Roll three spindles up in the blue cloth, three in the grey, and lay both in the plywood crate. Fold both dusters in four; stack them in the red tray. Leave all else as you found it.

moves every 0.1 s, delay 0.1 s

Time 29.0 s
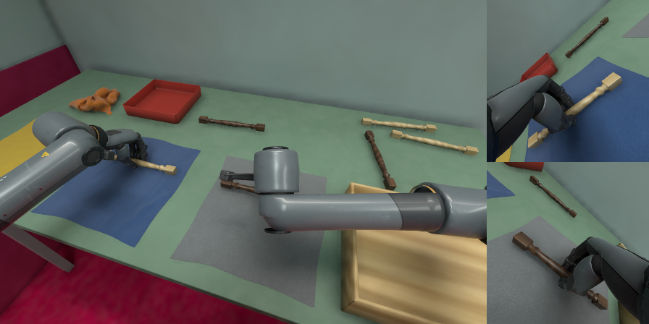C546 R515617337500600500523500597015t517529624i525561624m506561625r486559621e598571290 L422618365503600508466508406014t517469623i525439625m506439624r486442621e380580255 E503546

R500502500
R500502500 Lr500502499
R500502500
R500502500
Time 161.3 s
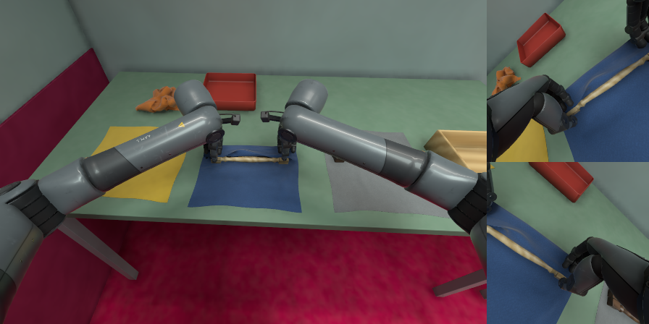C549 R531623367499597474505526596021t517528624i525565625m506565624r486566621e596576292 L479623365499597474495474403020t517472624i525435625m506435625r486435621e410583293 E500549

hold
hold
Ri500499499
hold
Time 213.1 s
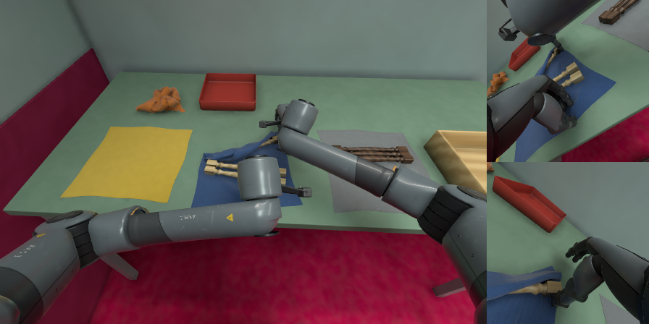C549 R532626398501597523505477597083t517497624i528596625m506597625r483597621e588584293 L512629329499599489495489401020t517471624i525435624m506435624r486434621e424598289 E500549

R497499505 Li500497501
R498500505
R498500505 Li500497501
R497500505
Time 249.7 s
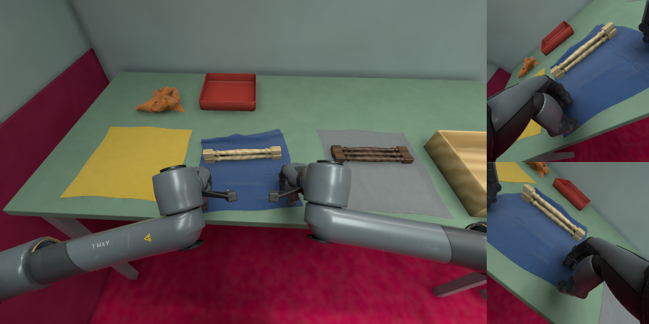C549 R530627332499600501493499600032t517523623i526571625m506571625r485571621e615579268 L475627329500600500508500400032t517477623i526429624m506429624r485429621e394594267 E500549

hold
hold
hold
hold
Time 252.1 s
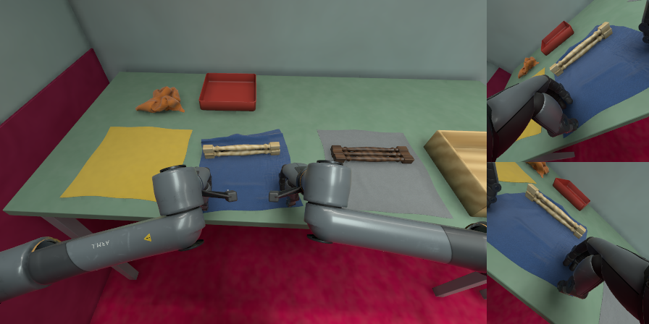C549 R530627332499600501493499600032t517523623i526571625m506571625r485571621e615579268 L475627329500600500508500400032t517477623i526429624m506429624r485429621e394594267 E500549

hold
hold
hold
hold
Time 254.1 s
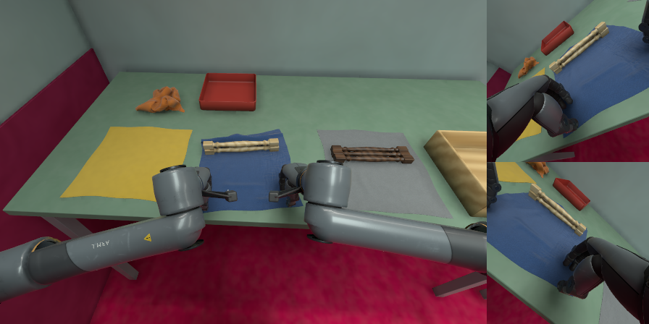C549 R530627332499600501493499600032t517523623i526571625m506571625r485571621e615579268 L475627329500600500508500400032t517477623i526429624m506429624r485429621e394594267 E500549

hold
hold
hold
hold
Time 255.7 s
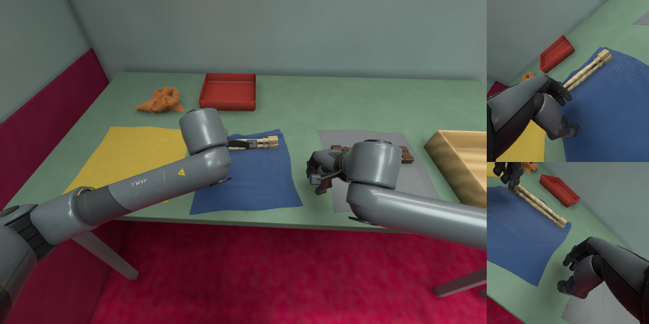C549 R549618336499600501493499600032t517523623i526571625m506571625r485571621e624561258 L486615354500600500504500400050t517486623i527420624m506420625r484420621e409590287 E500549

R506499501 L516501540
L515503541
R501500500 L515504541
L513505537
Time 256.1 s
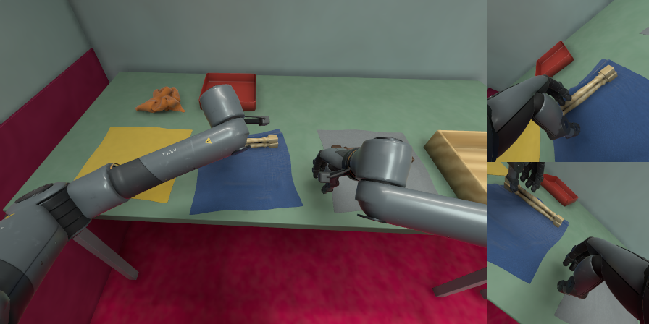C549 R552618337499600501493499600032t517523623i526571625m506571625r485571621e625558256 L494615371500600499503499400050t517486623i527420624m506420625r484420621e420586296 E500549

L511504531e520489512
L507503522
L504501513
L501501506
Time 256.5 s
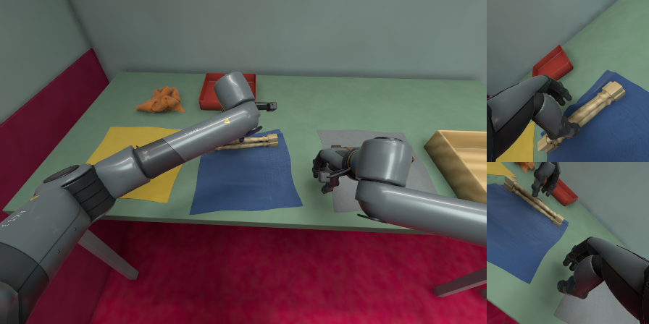C549 R552618337499600501493499600032t517523623i526571625m506571625r485571621e625558256 L499616385500600499503499400050t517486623i527420624m506420625r484420621e430582302 E500549

hold
hold
hold
hold
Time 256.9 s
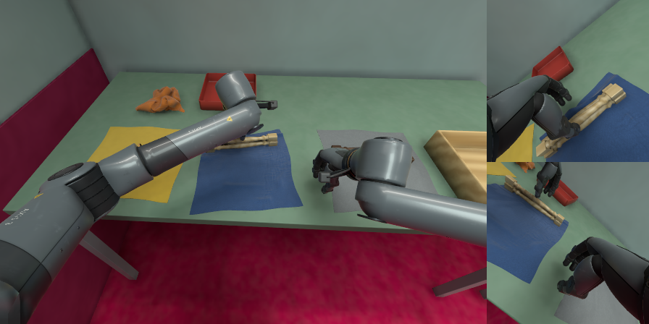C549 R552618337499600501493499600032t517523623i526571625m506571625r485571621e625558256 L499616387500600500503500400050t517486623i527420624m506420625r484420621e431581302 E500549

hold
hold
hold
hold
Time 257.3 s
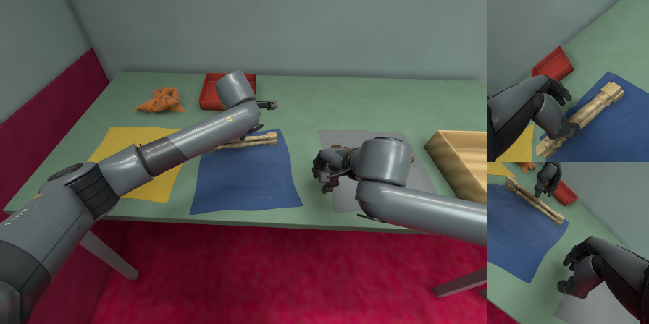C549 R552618337499600501493499600032t517523623i526571625m506571625r485571621e625558256 L499616387500600500503500400050t517486623i527420624m506420625r484420621e431581302 E500549

hold
L500501500
L500502502
L500503504
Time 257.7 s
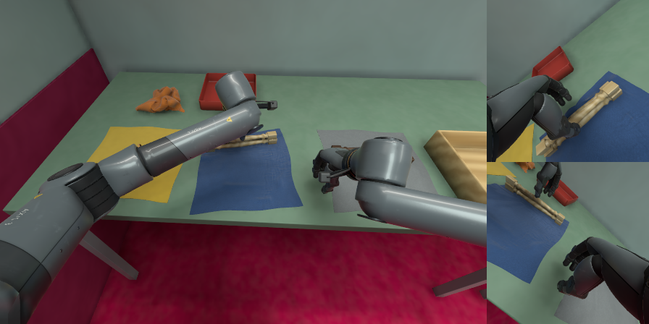C549 R552618337499600501493499600032t517523623i526571625m506571625r485571621e625558256 L499617387500600500503500400050t517486623i527420624m506420625r484420621e431582302 E500549

R501500500 L500503505
L500503505
L500503503
L499504501
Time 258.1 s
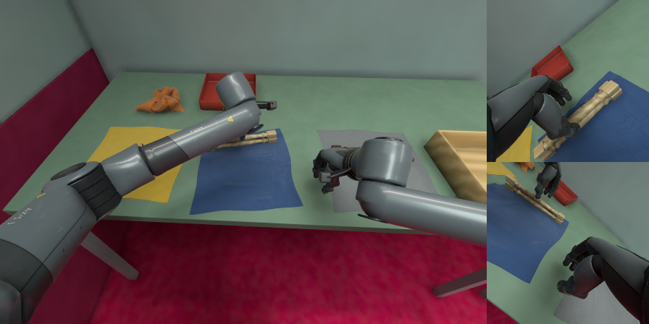C549 R552618337499600501493499600032t517523623i526571625m506571625r485571621e625558256 L499618388500600500503500400050t517486623i527420624m506420625r484420621e432581302 E500549

L499506500
L500506500
L501506500
L500505499
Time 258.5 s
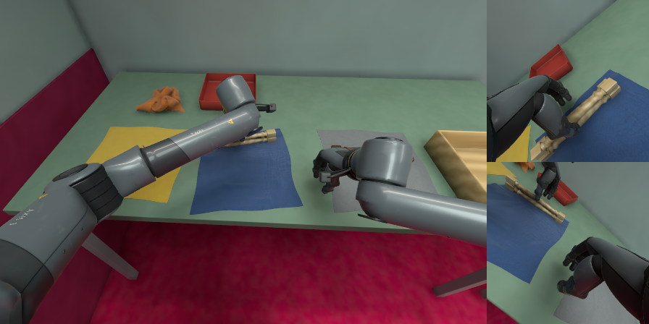C549 R552618337499600501493499600032t517523623i526571625m506571625r485571621e625558256 L499620389500600500503500400050t517486623i527420624m506420625r484420621e433582302 E500549

L500505499
L500506500
L500506500
L500504500
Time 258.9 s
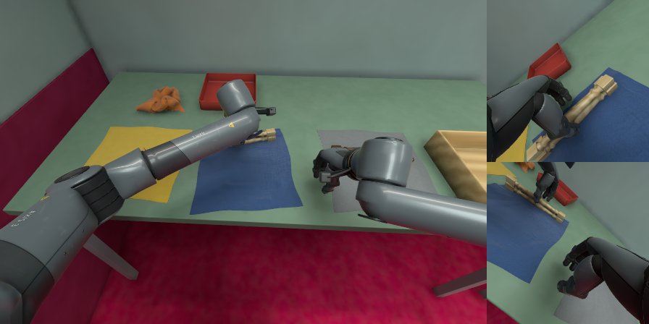C549 R552618337499600501493499600032t517523623i526571625m506571625r485571621e625558256 L499623389500600500503500400050t517486623i527420624m506420625r484420621e433583302 E500549

hold
hold
hold
hold
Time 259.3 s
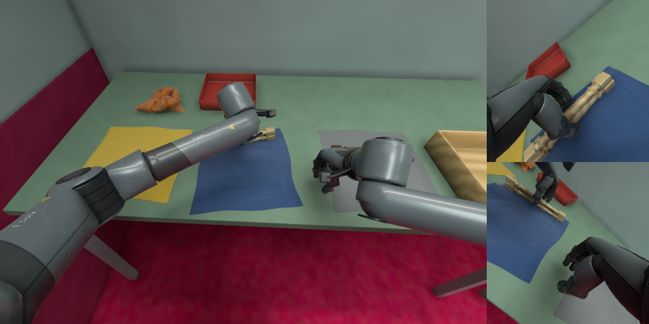C549 R552618337499600501493499600032t517523623i526571625m506571625r485571621e625558256 L499624389500600500503500400050t517486623i527420624m506420625r484420621e433584301 E500549

hold
hold
hold
hold
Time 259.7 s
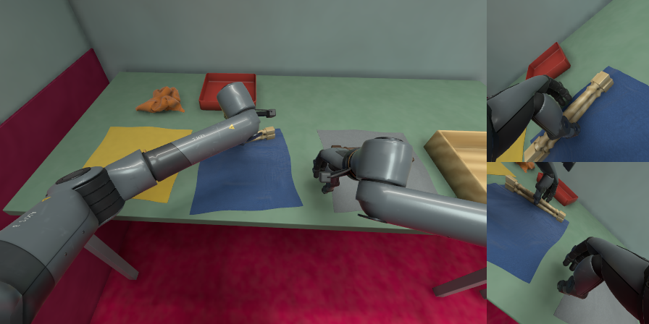C549 R552618337499600501493499600032t517523623i526571625m506571625r485571621e625558256 L499624389500600500503500400050t517486623i527420624m506420625r484420621e433584301 E500549

L500500503t500494500i500505500m500505500r500505500
L500500507
L501500509i500505500m500505500r500505500
L500500508t500496500i500504500m500505500r500505500
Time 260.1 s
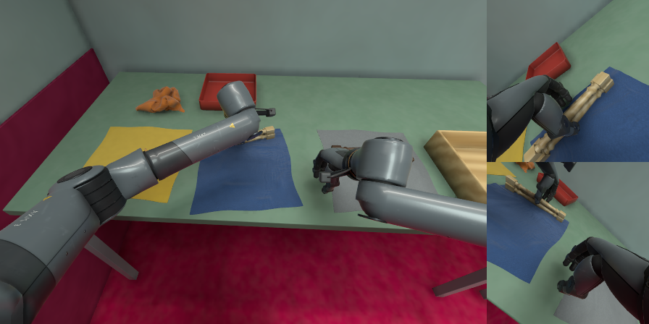C549 R552618337499600501493499600032t517523623i526571625m506571625r485571621e625558256 L499624390500600500503500400042t517482623i526424624m506424625r485423621e434583302 E500549

L500500504t500497500i500504500m500505500r500505500
Lt500497500i500504500m500505500r500505500
Lt500496500i500504500m500505500r500505500
Lt500496500i500504500m500505500r500505500
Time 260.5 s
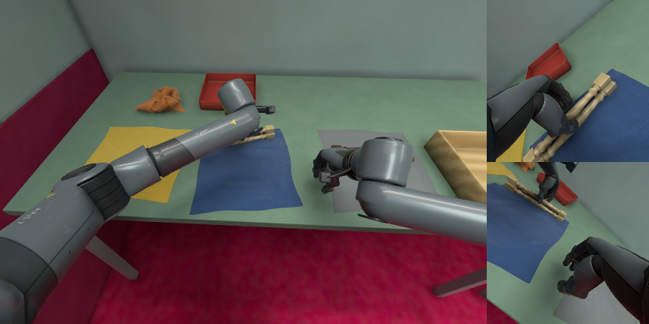C549 R552618337499600501493499600032t517523623i526571625m506571625r485571621e625558256 L499624392500600500503500400033t517479624i526428624m506430625r485429621e435582302 E500549

Lt500496500i500504500m500505500r500505500
Lt500496500i500504500m500505500r500505500
Lt500495500i500504500m500505500r500505500
Lt500495500i500504500m500505500r500505500
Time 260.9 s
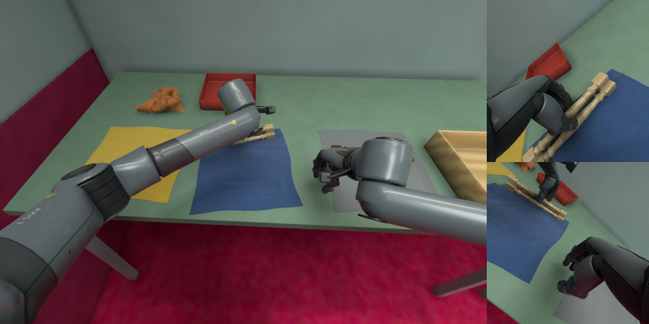C549 R552618337499600501493499600032t517523623i526571625m506571625r485571621e625558256 L499624392500600500503500400023t517475624i525433624m506436625r486436621e435582302 E500549

Lt500501500i500504500m500505500r500505500
Lt500501500i500499500m500505500r500505500
Lt500495499i500501500m500500499
Lt501489498i500503499m500500499
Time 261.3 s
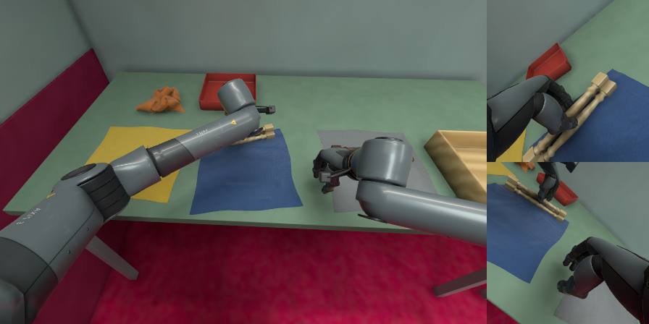C549 R552618337499600501493499600032t517523623i526571625m506571625r485571621e625558256 L499624392500600500503500400019t517475624i525436625m506442625r486442621e435582302 E500549

L500498500t501485497i500506499m500501499
L500495500t501487497i499507498m500504499
L500493500i499508498m500505498
L500492500t501488497m500506498r500501500
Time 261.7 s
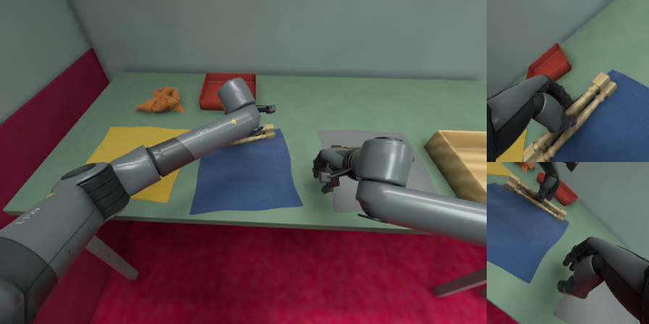C549 R552618337499600501493499600032t517523623i526571625m506571625r485571621e625558256 L499623392500600500503500400016t517470624i525436625m506439625r487443621e435582303 E500549

hold
L500498500t502488497
hold
hold
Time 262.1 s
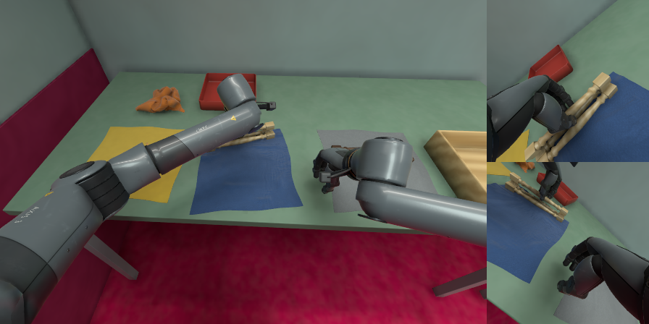C549 R552618337499600501493499600032t517523623i526571625m506571625r485571621e625558256 L499621392500600500503500400016t516471624i525437625m506440625r487444621e435581303 E500549

L500499498
L501499496
L502500492499499501500
L503500488499498501500
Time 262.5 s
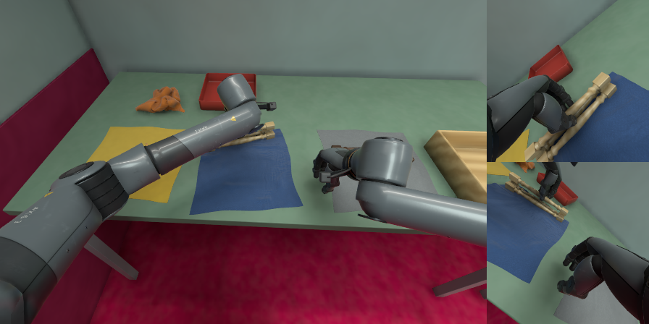C549 R552618337499600501493499600032t517523623i526571625m506571625r485571621e625558256 L499621392500600500503500400016t516471624i525437625m506440625r487444621e435582303 E500549

L505500485498498501500
L505500484498497501500
L506501484e498502499
L505503485499498501500
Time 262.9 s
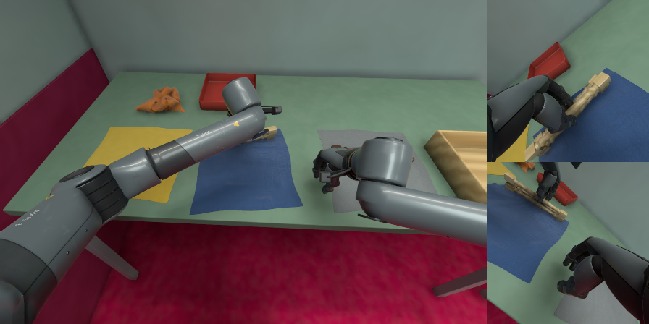C549 R552618337499600501493499600032t517523623i526571625m506571625r485571621e625558256 L501621386499600498507498400016t516471624i525437625m506440625r487444621e435583302 E500549

L504506487498498501500
L503509489
L503510492499499500500
L502510495
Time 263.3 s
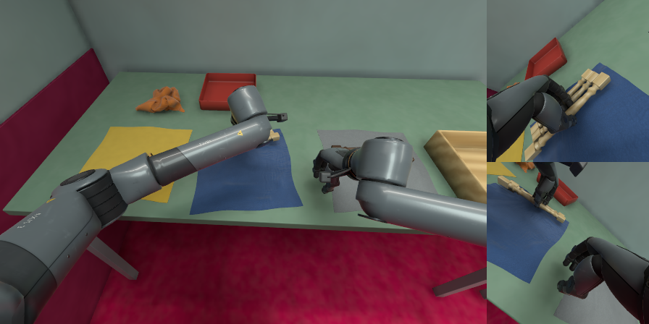C549 R552618337499600501493499600032t517523623i526571625m506571625r485571621e625558256 L503624380498600496509496400016t516471624i525437625m506440625r487444621e434585301 E500549

L501508497
L500505499
L500502499
hold
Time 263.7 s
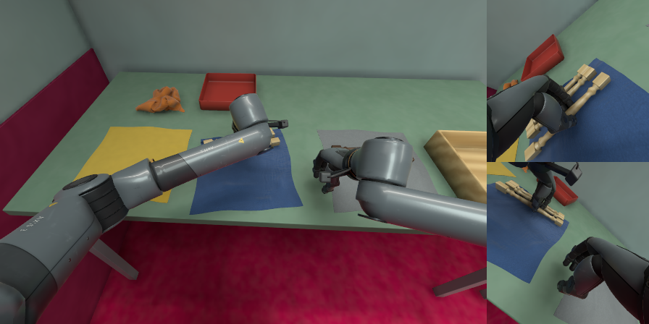C549 R552618337499600501493499600032t517523623i526571625m506571625r485571621e625558256 L504627378498600496510496401016t516471624i525437625m506440625r487444621e434587300 E500549

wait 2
L500500500
L500501500
L500502500
L500502500
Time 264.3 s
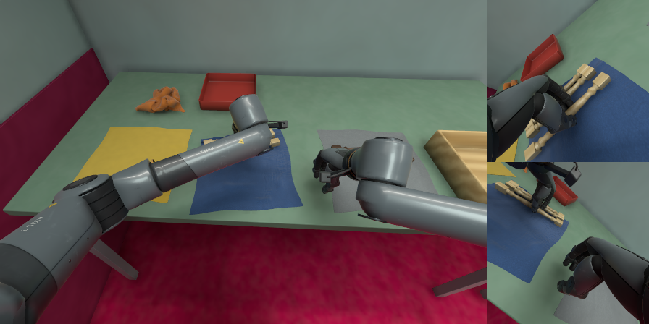C549 R552618337499600501493499600032t517523623i526571625m506571625r485571621e625558256 L504627378498600496510496401016t516471624i525437625m506440625r487444621e434587300 E500549

L500502500
L500502500
L500502500
L500502500
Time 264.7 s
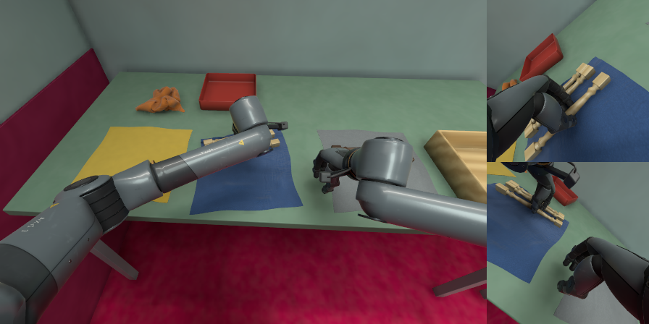C549 R552618337499600501493499600032t517523623i526571625m506571625r485571621e625558256 L504628378498600496510496401016t516471624i525437625m506440625r487444621e434587300 E500549

L500503500
hold
L500499499
hold
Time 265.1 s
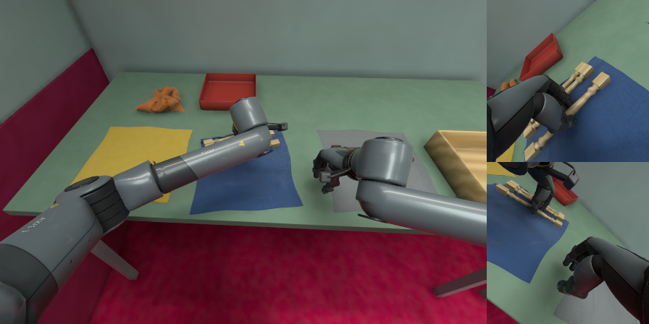C549 R552618337499600501493499600032t517523623i526571625m506571625r485571621e625558256 L504629378498600496510496401016t516471624i525437625m506440625r487444621e435587300 E500549

hold
hold
hold
hold
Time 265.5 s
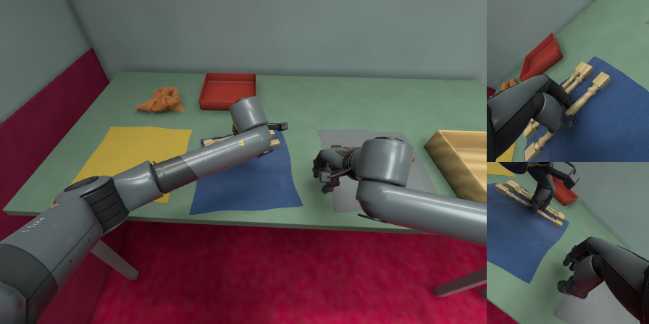C549 R552618337499600501493499600032t517523623i526571625m506571625r485571621e625558256 L504629378498600496510496401016t516471624i525437625m506440625r487444621e434587299 E500549

Lt501494498i500503499m500503498
L499500500t500499500i500501500m500501500
Lt500501500i500499500m500499500r500499500
L500500500t500501500i500498500m500498500r500498500
Lt500502500i500497500m500497500r500497500
Lt500502500i500497500m500497500r500496500
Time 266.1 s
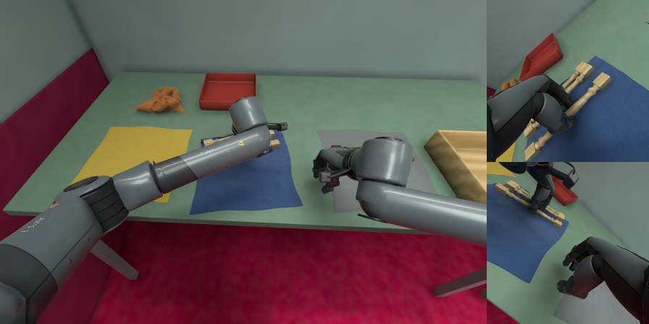C549 R552618337499600501493499600032t517523623i526571625m506571625r485571621e625558256 L503629378498600496510496401019t516473624i525435625m506439625r487443621e434587299 E500549

Lt500504500i500496500m500491500r499491500
Lt500502500i500498500m500491500r499490500
Lm500492499
Lt501499500
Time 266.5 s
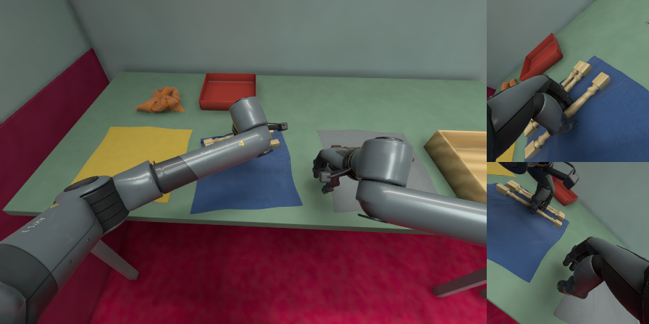C549 R552618337499600501493499600032t517523623i526571625m506571625r485571621e625558256 L504629378498600496510496401028t516476624i525431625m506432625r486434621e434587299 E500549

hold
Lm500499500
Lm500500501
Lm500501501
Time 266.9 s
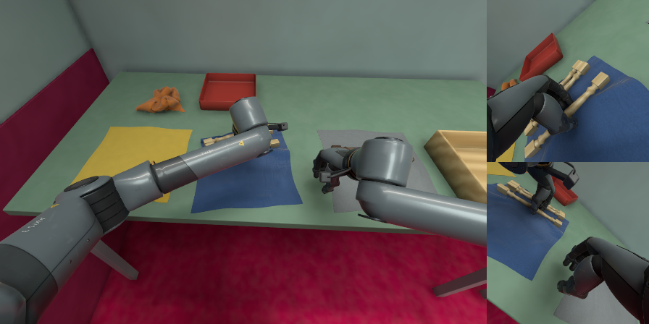C549 R552618337499600501493499600032t517523623i526571625m506571625r485571621e625558256 L504629378498600496510496401029t517475624i525431625m506428624r485431621e434587299 E500549

hold
Lm500502500
hold
L500497500
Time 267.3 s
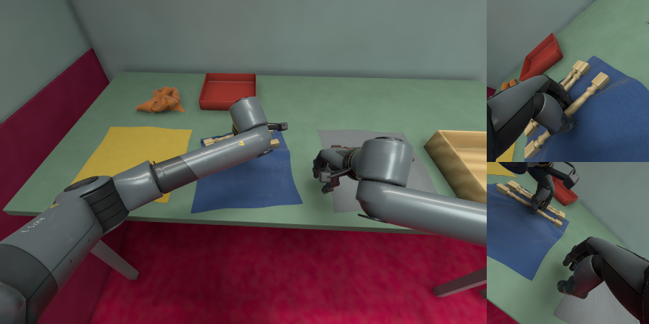C549 R552618337499600501493499600032t517523623i526571625m506571625r485571621e625558256 L504629378498600496510496401028t517475624i525431625m506430625r485431621e434587299 E500549

L500492500501498499500m500501500
L499488500502497499500
L499487499502498499500
L499488500502497499500
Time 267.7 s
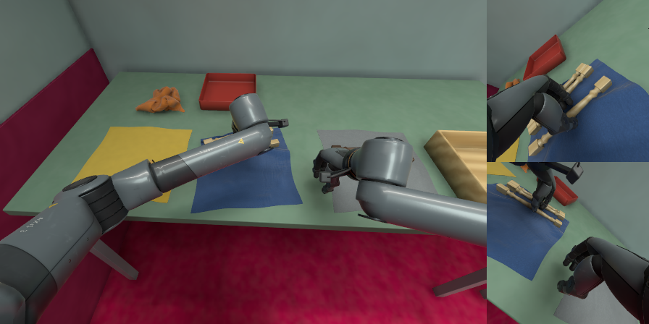C549 R552618337499600501493499600032t517523623i526571625m506571625r485571621e625558256 L503625378499600497512498401027t517475624i525431625m506431625r485431621e434587300 E500549

L498489502503494500500
L498491502504494500500
hold
hold
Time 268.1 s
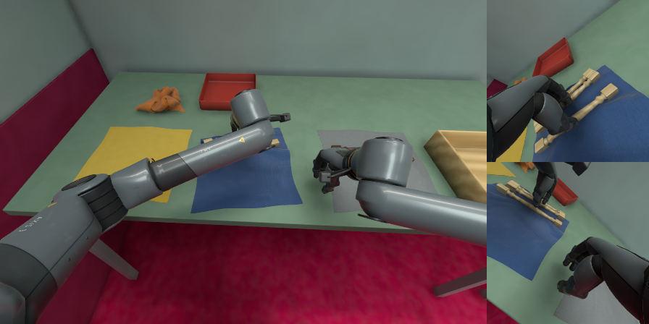C549 R552618337499600501493499600032t517523623i526571625m506571625r485571621e625558256 L503621379500600502519502402027t517475624i525431625m506431625r485431621e434587300 E500549

hold
L500500501t500505500i500495500m500495500r500495500
L500500501t500511500i501489500m500489500r499489500
L499500501500499501500t500515500i501485500m500485500r499485500
L498500502t500517500i502483500m500483500r499485500
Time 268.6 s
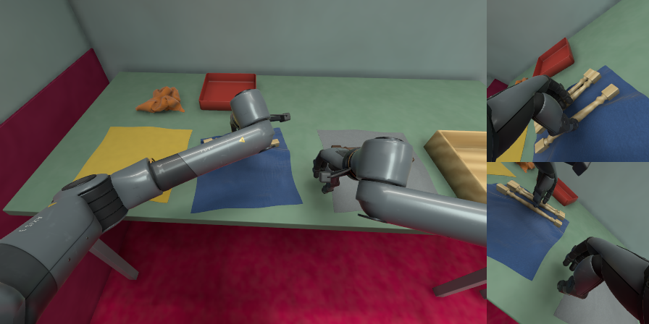C549 R552618337499600501493499600032t517523623i526571625m506571625r485571621e625558256 L503621379500600502519502402037t517480624i526426625m506426625r485426621e434587300 E500549

L498500503501499500500t500518500i502483500m500483500r498483500
L498500503501498500500t500518500i502483500m500483500r498483500
L497500503501498500500t500515499i501488500m500486500
L498500503501499500500i501493499r499492500
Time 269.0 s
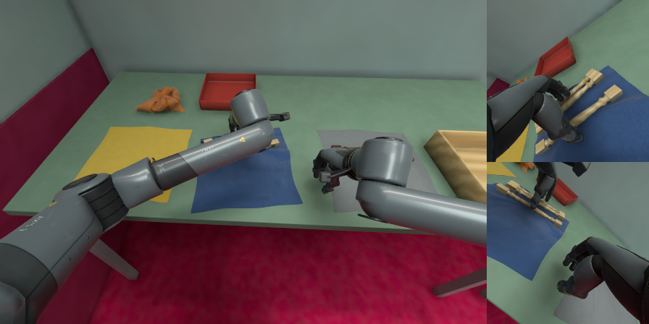C549 R552618337499600501493499600032t517523623i526571625m506571625r485571621e625558256 L502621380499600503522503402082t517502624i528403625m506404625r483404622e435586300 E500549

L497500503501498501500
L498500503501498501500
L498500503501498500500
L497500503
